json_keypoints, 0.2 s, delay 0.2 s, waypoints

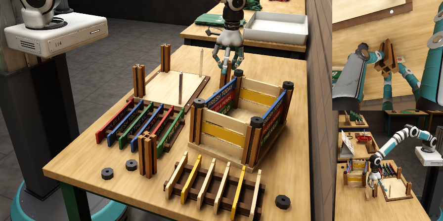R 630 390 113, 0 0 -100, 85 52 0, 35, tips 0 -25 147, 113 -37 129, 15 21 147, -15 21 147, -112 -36 129. Base. Camera 979 -702 558, -43 74 -51, 86 51 0
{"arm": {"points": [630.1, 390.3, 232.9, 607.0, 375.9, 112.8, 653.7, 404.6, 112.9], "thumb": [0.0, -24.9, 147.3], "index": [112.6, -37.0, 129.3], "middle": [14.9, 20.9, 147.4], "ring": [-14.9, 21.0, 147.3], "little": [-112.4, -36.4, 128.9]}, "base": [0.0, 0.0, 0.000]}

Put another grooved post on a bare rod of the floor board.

{"arm": {"points": [630.2, 390.5, 240.4, 614.0, 380.5, 120.5, 646.5, 399.8, 120.4], "thumb": [0.0, -11.9, 140.3], "index": [110.6, -36.0, 131.3], "middle": [7.9, 10.9, 141.4], "ring": [-8.9, 12.0, 141.3], "little": [-110.4, -36.4, 130.9]}}
